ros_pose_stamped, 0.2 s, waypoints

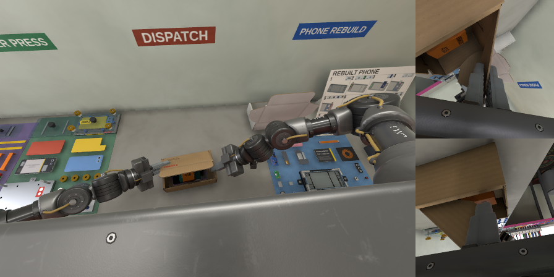R 331 -54 100, -3 70 -71, -100 -5 0, 0. L 358 133 124, 44 -80 -41, 72 4 70, 6. Base. Head -6 60. Camera 116 -7 731, 50 -5 -87, -10 -100 0
right_pose: {position: {x: 0.3314, y: -0.0543, z: 0.0996}, orientation: {x: -0.670, y: 0.638, z: 0.276, w: 0.263}}
right_gripper: {position: 0.0000}
left_pose: {position: {x: 0.3583, y: 0.1333, z: 0.1242}, orientation: {x: 0.692, y: 0.476, z: -0.054, w: 0.540}}
left_gripper: {position: 0.0060}
base: {forward: 0.0000, left: 0.0000, turn_left: 0.000}
head: {pan: -0.099, tilt: 1.050}

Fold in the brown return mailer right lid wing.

right_pose: {position: {x: 0.3398, y: -0.0751, z: 0.1135}, orientation: {x: -0.680, y: 0.624, z: 0.283, w: 0.261}}
left_pose: {position: {x: 0.3578, y: 0.1329, z: 0.1234}, orientation: {x: 0.692, y: 0.475, z: -0.056, w: 0.540}}
left_gripper: {position: 0.0000}
base: {forward: 0.0001, left: 0.0000, turn_left: 0.000}
